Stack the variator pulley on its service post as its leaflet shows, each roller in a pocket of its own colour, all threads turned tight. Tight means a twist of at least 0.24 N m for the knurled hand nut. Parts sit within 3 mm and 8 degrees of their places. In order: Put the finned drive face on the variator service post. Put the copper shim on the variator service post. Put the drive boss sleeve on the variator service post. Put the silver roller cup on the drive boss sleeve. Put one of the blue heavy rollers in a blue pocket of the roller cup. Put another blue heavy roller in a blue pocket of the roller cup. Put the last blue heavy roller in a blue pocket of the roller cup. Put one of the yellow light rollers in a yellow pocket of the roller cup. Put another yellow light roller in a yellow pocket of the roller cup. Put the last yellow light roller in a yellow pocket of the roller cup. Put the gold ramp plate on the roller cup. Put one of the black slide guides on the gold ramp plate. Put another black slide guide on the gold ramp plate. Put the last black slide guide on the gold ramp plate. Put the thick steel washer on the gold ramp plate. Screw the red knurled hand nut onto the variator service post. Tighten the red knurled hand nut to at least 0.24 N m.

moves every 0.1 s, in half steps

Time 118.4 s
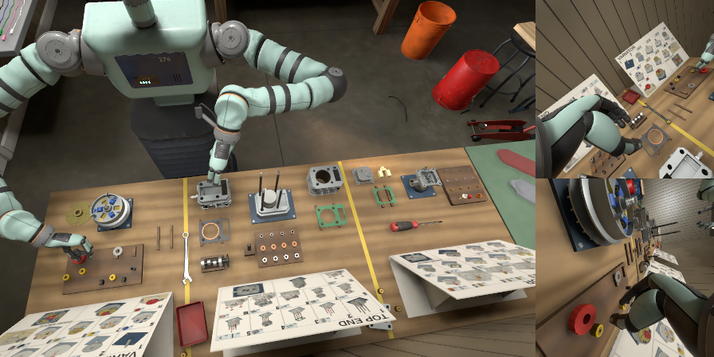C564 R368725289512583446598500522009t513524605i513555605m505537562e311651362 L471669339474597501503500600030t513482605i518439605m504440605e550639393

R478522449471522495500
R486514470480514498500
R496504488
hold
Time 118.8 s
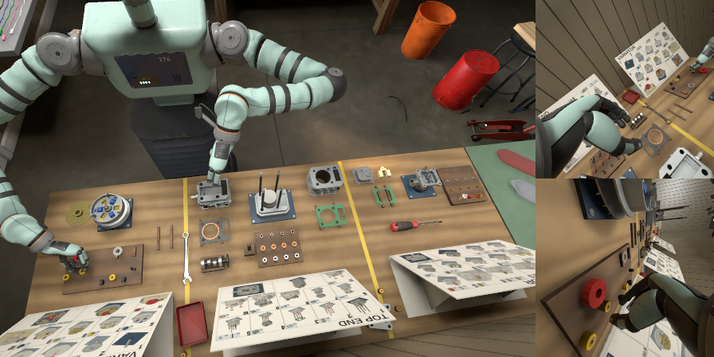C564 R365728283509577436599500514009t513524605i513555605m505537562e312658364 L471669339474597501503500600030t513482605i518439605m504440605e550639393

hold
hold
R500498503
hold
hold
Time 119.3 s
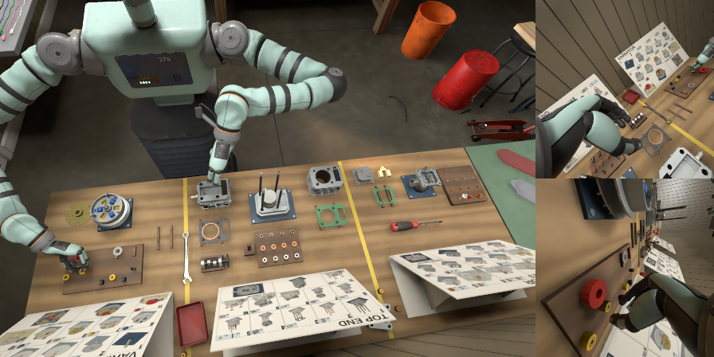C564 R365728283509576436599500514009t513524605i513555605m505537562e311658364 L471669339474597501503500600030t513482605i518439605m504440605e550639393

hold
R501504502t500496500i500504500
R500512503
R500518503t500496500
